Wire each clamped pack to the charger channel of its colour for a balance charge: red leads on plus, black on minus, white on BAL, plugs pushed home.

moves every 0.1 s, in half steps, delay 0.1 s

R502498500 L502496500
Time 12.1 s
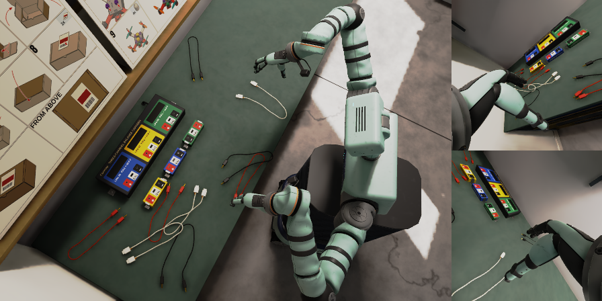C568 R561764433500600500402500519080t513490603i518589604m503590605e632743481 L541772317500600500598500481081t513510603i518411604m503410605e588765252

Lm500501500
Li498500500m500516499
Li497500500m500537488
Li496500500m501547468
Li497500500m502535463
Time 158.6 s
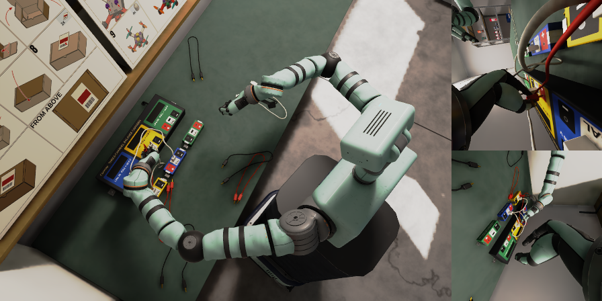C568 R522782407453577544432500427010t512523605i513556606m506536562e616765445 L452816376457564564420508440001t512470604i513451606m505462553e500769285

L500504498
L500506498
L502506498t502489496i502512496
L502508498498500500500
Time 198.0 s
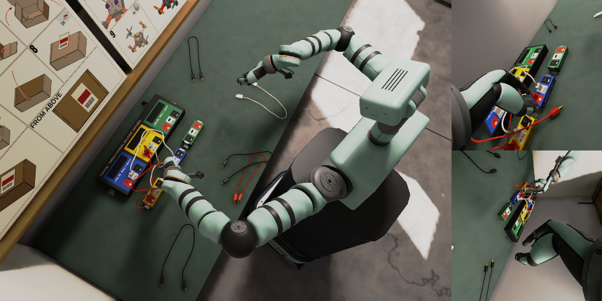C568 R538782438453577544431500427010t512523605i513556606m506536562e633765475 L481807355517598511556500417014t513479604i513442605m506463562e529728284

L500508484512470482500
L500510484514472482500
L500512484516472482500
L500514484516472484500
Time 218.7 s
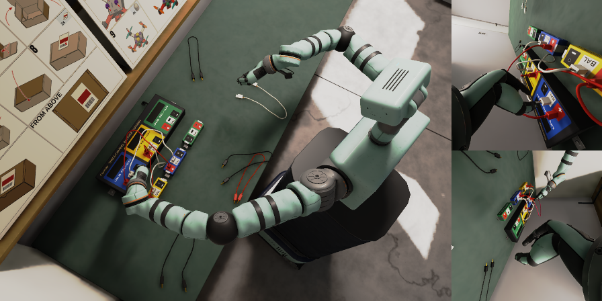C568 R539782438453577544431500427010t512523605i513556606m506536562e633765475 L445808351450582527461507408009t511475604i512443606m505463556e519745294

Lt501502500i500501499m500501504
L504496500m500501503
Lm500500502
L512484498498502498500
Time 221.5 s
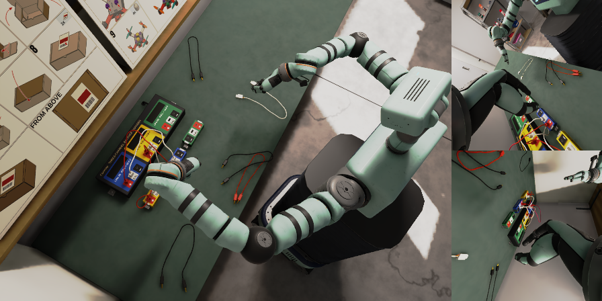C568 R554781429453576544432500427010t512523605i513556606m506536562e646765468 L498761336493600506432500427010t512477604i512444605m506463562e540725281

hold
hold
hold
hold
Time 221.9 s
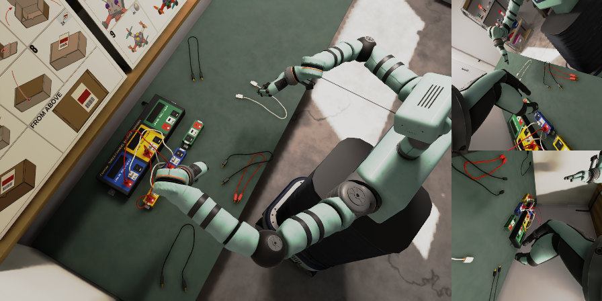C568 R556783428453577544432500427010t512523605i513556606m506536562e650765465 L499762335494600506432500427010t512477604i512444605m506463562e545725279

hold
hold
L510494496
hold
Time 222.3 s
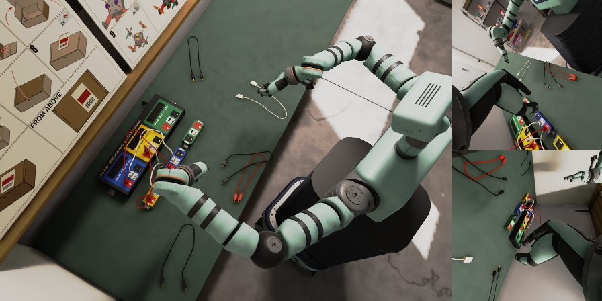C568 R557781427453576544432500427010t512523605i513556606m506536562e650765465 L501761334493600506432500427010t512477604i512444605m506463562e545725278

hold
hold
L512498504496508498500t500502500i500498500
L522500511494518494500
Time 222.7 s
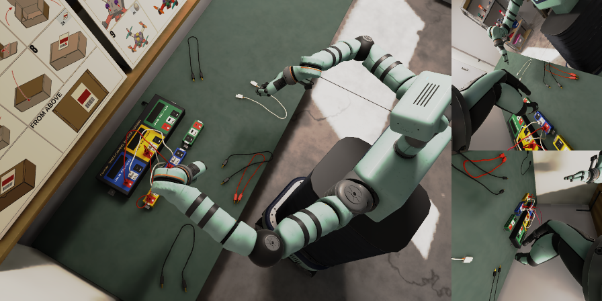C568 R556782428453577544432500427010t512523605i513556606m506536562e650765465 L500762336495600505430500428011t512477604i512444605m506463562e544725279

L526508517490526492500
L528518521486530490500
L525526525484532490500
L525530525484532490500
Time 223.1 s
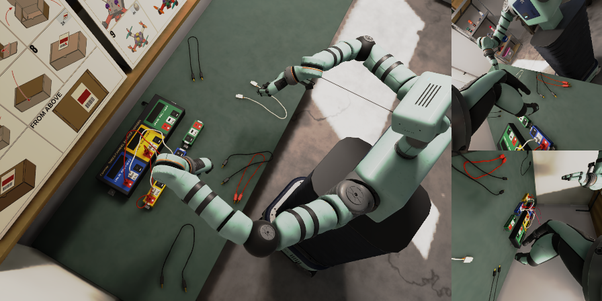C568 R556782428453577544432500427010t512523605i513556606m506536562e650765465 L505767340502600496416500446013t512479604i513442605m506463562e540726288

L530530521484532492500
L532530521484532492500
L530532521484532494500
L528536521482532496500
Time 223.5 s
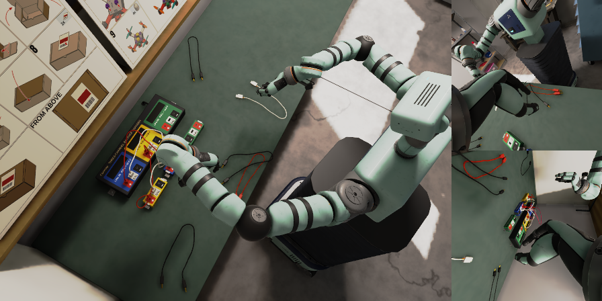C568 R556782428453577544432500427010t512523605i513556606m506536562e650765465 L510773343506598484406500465013t512479604i513442605m506463562e538727294

L529538523482532496500
L529538523482534496500
L530538521482534498500
L530538521484532500500
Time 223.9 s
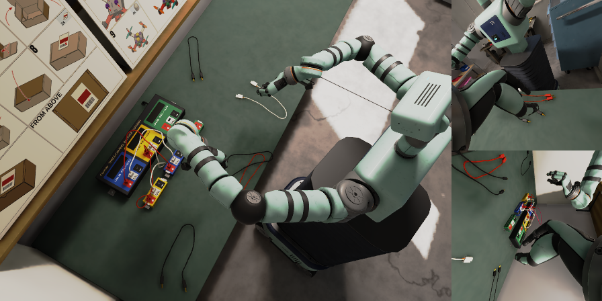C568 R556782428453577544432500427010t512523605i513556606m506536562e650765465 L516783348504595469400501490013t512479604i513442605m506463562e535728305

L530538521484532502500
L530540521482532504500
L530540521482532504500
L530540521482532504500
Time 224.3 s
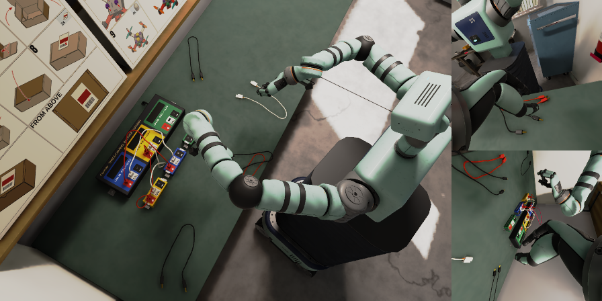C568 R556782428453577544432500427010t512523605i513556606m506536562e650765465 L522793353491589455402500519013t512479604i513442605m506463562e534731318

L530542521484532506500
L532542519484532506500
L532542519484532506500
L530544519486532508500
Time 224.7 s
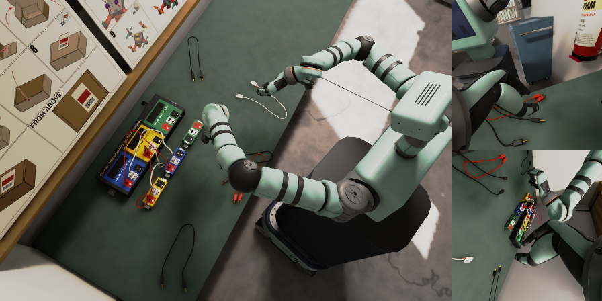C568 R556782428453577544432500427010t512523605i513556606m506536562e650765465 L527802356478583448408500540013t512479604i513442605m506463562e534734327

L530544517486532510500
L530544517486532510500
L528544517486532512500
L528542515488532512500
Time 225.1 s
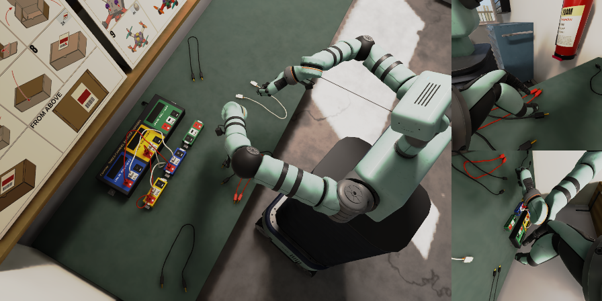C568 R556782428453577544432500427010t512523605i513556606m506536562e650765465 L532813360459574447421500562013t512479604i513442605m506463562e536740339

L526538513490528510500
L522534511492524510500
L516528508494518508500
L514522506498510504500
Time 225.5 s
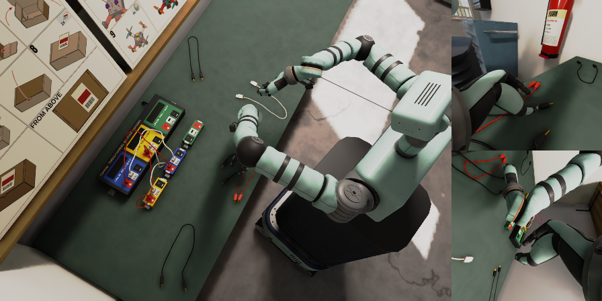C568 R556782428453577544432500427010t512523605i513556606m506536562e650765465 L537822364442565452436500577013t512479604i513442605m506463562e541747352

L508512502500504502500
hold
hold
hold
hold
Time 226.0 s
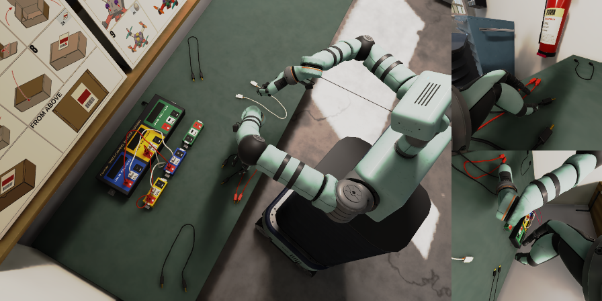C568 R556782428453577544432500427010t512523605i513556606m506536562e650765465 L538824364440565453438500578013t512479604i513442605m506463562e542749353

hold
L500498496
hold
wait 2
L490504488
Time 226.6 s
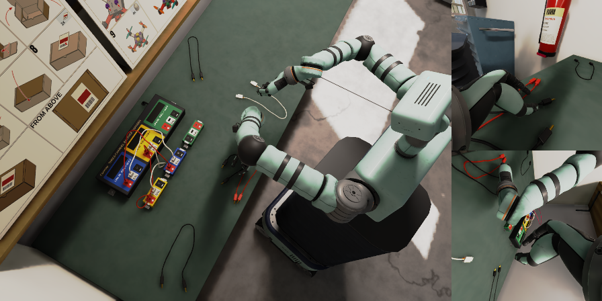C568 R556782428453577544432500427010t512523605i513556606m506536562e650765465 L537824364440565453438500578013t512479604i513442605m506463562e542749352

L479514475498500502500
L473518471496498504500
L473518473498498504500
L479518477
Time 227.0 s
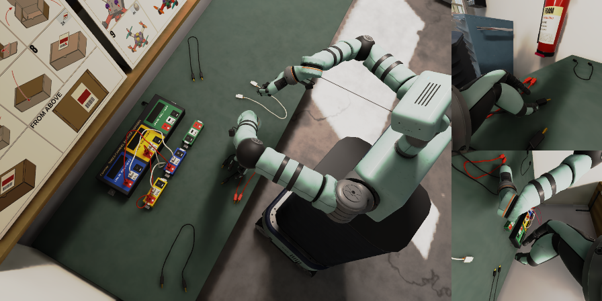C568 R556782428453577544432500427010t512523605i513556606m506536562e650765465 L532828359440563451437500578013t512479604i513442605m506463562e540751350

L486516484498500502500
L492514490
L498510494500500500500
L500504496
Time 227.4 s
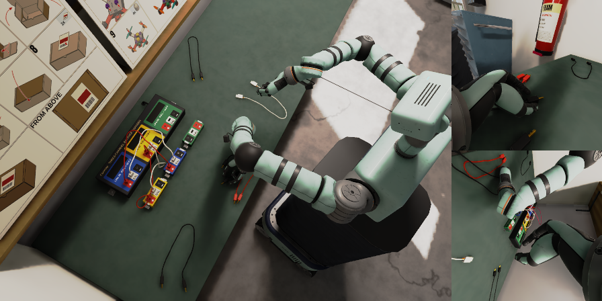C568 R556782428453577544432500427010t512523605i513556606m506536562e650765465 L529832356439562450437501577013t512479604i513442605m506463562e540754349

hold
hold
Lt500498500i500502500
Lt500495500i500504500
hold
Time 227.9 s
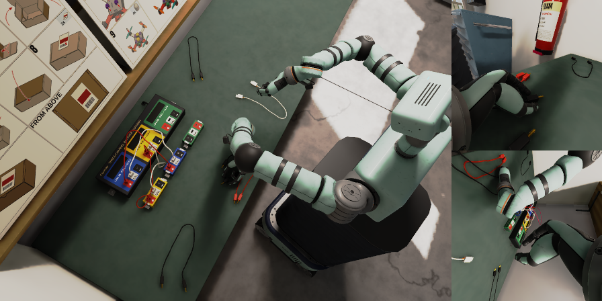C568 R556782428453577544432500427010t512523605i513556606m506536562e650765465 L529832356439562450437500577011t513477604i513444605m506463562e540754349

Lt499496500i500504500
Lt499496500i500504500
Li500504500
Lt499496500i500504500
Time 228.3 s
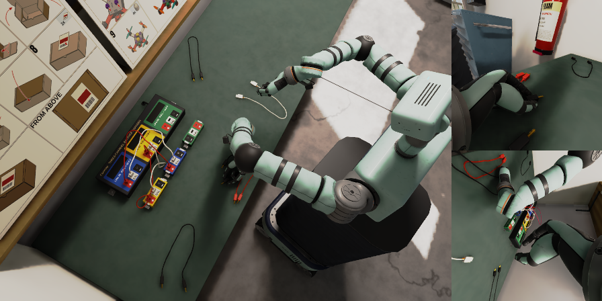C568 R556782428453577544432500427010t512523605i513556606m506536562e650765465 L529832356439562450437500577004t513473604i513449605m506463562e540754348

Lt499496500i500505500
Lt499499500i500501500
L502498498t500493497i501507497m500500499
Lt500487495i502513495m500500497
Lt500490497i501508497
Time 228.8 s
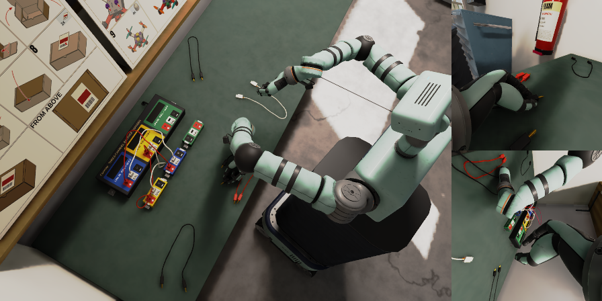C568 R556782428453577544432500427010t512523605i513556606m506536562e650765465 L529832356439562450437500577002t513471604i513451605m506463562e540754348

Lt500493498i501506498m500500497
Lm500500497
hold
Lm500500497
hold
L502494498
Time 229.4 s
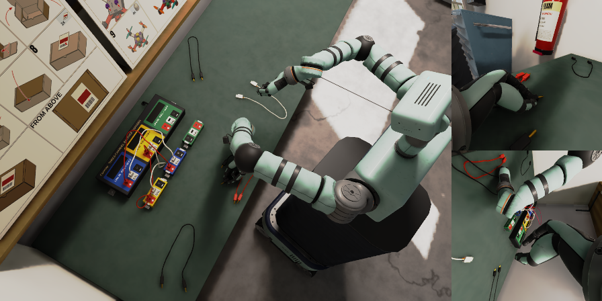C568 R556782428453577544432500427010t512523605i513556606m506536562e650765465 L529832356439562450437500577001t514471604i513451605m506463556e540754348

L502478498m500500498
L500458500502500500500
L498444500508496504500
L496438502516492508500m500499498
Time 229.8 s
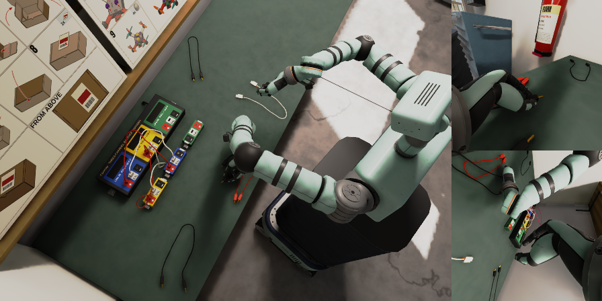C568 R556782428453577544432500427010t512523605i513556606m506536562e650765465 L529825356439563451436497577001t513471604i513451605m506463554e538748346

L492444504524490511500
L488454504528486513500
L484462506530484513500
L482468508530486513500
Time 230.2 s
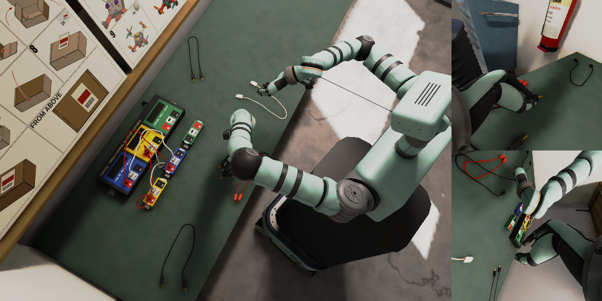C568 R556782428453577544432500427010t512523605i513556606m506536562e650765465 L526815358438567459430476567002t513471604i513451605m506462553e535739335

L482474508530486513500
L480478508530484511500
L478482509530484511500
L478484509532486511500
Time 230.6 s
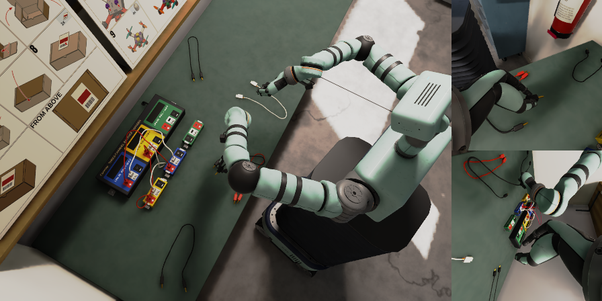C568 R556782428453577544432500427010t512523605i513556606m506536562e650765465 L520810360436569467426456551002t513471604i513450605m506462553e533737325

L478486509532486509500
L478488511532484507500
L476490511532484507500
L476490511530484507500
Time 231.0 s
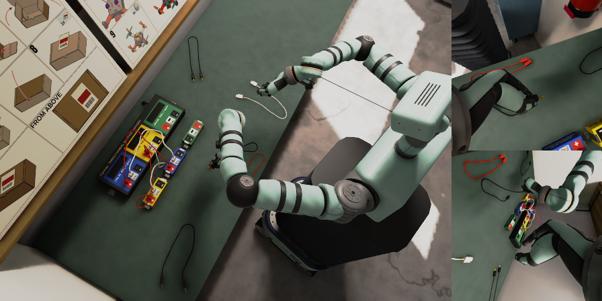C568 R556782428453577544432500427010t512523605i513556606m506536562e650765465 L516808363435572476424443532002t513471604i513450605m506462553e533737318

L476490513530484507500
L474490513532484505500
L474492511532484505500
L476494511532484505500
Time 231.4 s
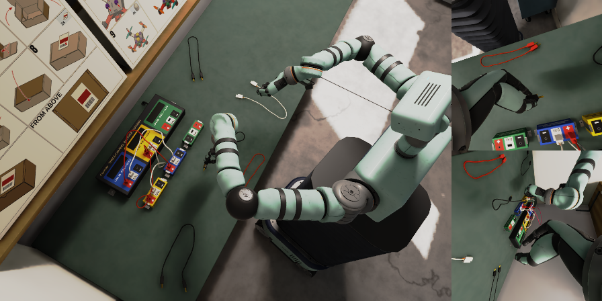C568 R556782428453577544432500427010t512523605i513556606m506536562e650765465 L509807366435574485424435507002t513471604i513450605m506462553e532739310

L474496513532484503500t501493498
L474496513532484501500t501492497i501508497
L474494513532482501500t501493498
L474494511532482501500t502491497i502509497
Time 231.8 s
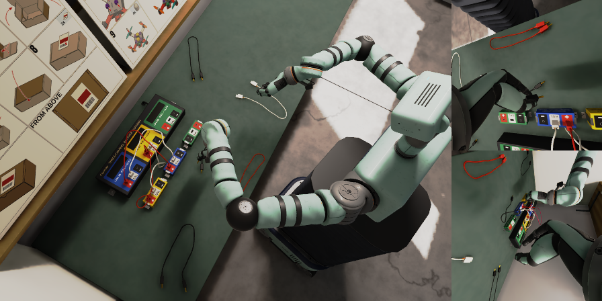C568 R556782428453577544432500427010t512523605i513556606m506536562e650765465 L503807369435576494426435481002t513471604i513451605m506462553e533742303

L476496511532484501500t501493498i501507498
L476498511532484499500t501491497i501509497
L476498513532484499500t501489496i501511496
L476498513532482499500t501487495i502512495
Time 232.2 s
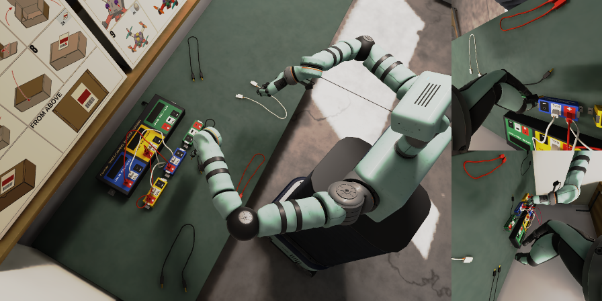C568 R556782428453577544432500427010t512523605i513556606m506536562e650765465 L496807373436576506430445454002t514470604i513451605m506462553e534746296

L476498511532482497500t502486495i503514494
L476500511530484495500t502485494i503516493
L478502511530484495500i503515494
L480502512532482495500
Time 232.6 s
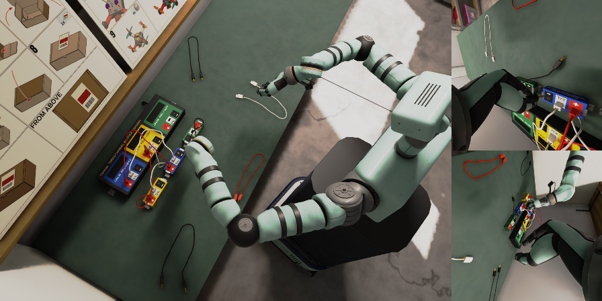C568 R556782428453577544432500427010t512523605i513556606m506536562e650765465 L489808376437577515436461433001t514470604i514451605m506462553e535750293

L480502510532482493500
L482504510530484493500
L482508508530484493500t502487495
L484510506528482493500t502489496i499513495
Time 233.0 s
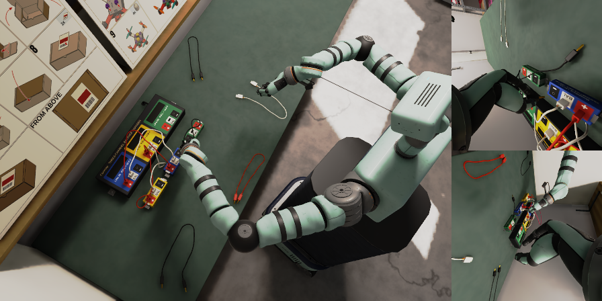C568 R556782428453577544432500427010t512523605i513556606m506536562e650765465 L484810378440576525445483418001t513470604i517451605m506462553e536756290

L488510506526484493500t502487496i499515494
L492512506522488493500t503489496i500513495
L496520504514492496500t503490497i502510496
L500524502506498498500t502494498i501506498
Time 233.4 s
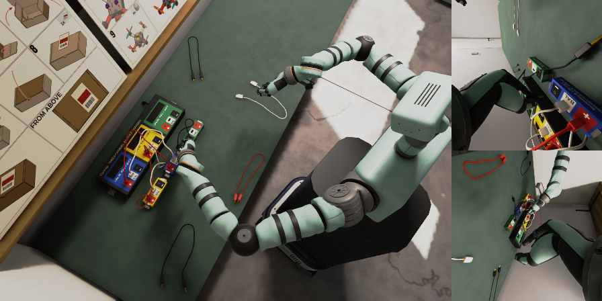C568 R556782428453577544432500427010t512523605i513556606m506536562e650765465 L482814379441575531453499412001t515470604i514451605m506462553e537763289

L500516500502500500500
Lt500494498
L504498500
hold
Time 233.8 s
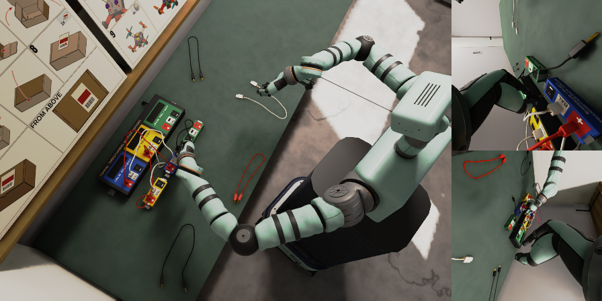C568 R556782428453577544432500427010t512523605i513556606m506536562e650765465 L481816379441574532453500412002t515471604i513451605m506462553e537765289

hold
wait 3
L504494502
hold
L504496500
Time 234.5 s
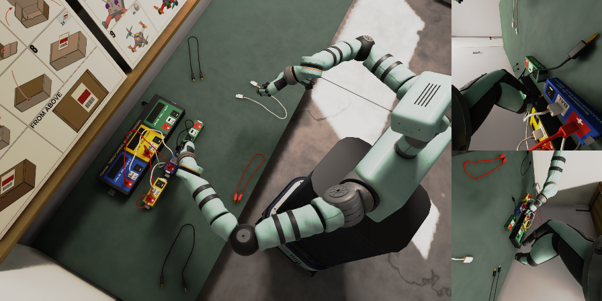C568 R556782428453577544432500427010t512523605i513556606m506536562e650765465 L482816380441574532453500412002t515471604i513451605m506462553e537765289

hold
hold
L504504498498500500500
L504510498496500498500
L502510498
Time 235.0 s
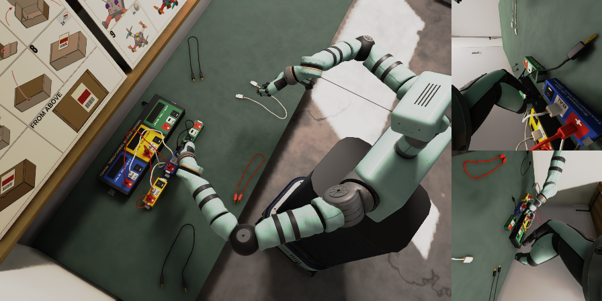C568 R556782428453577544432500427010t512523605i513556606m506536562e650765465 L482818379442575530453499412002t515471604i513451605m506462553e537765290

L502508500498500500500
L504506500
L504504500
L504504500
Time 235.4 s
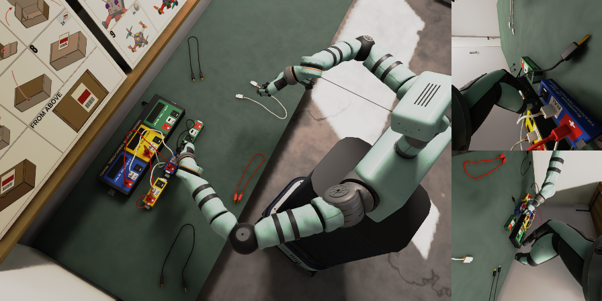C568 R556782428453577544432500427010t512523605i513556606m506536562e650765465 L482820379442576530453498412002t515471604i513451605m506462553e537766290

L504504500
hold
hold
hold
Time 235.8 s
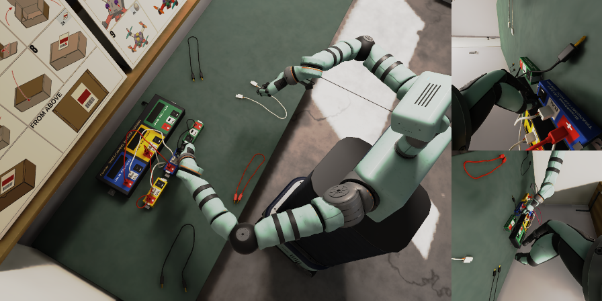C568 R556782428453577544432500427010t512523605i513556606m506536562e650765465 L482821379442576530453498412002t514471604i513451605m506462553e537767291

L502498500498500498500t500494499
L502498500498500496500
L500502498500498496500
L500508498502496498500t500493498i501507498
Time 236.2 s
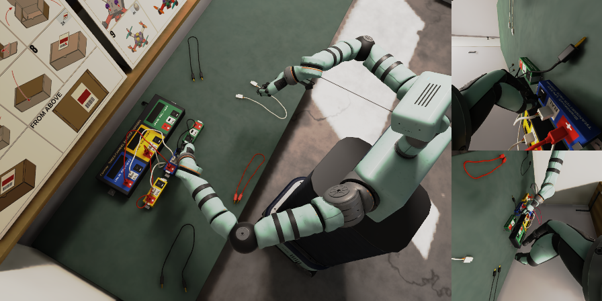C568 R556782428453577544432500427010t512523605i513556606m506536562e650765465 L482822379443577529453499412002t514471604i513451605m506462553e537767291

L500512498504494498500t501491497i502509497
L500510498504494498500t501490497i502510497
L500512496504494498500t502489496i502512496
L500514496504494498500t502488496i502513495
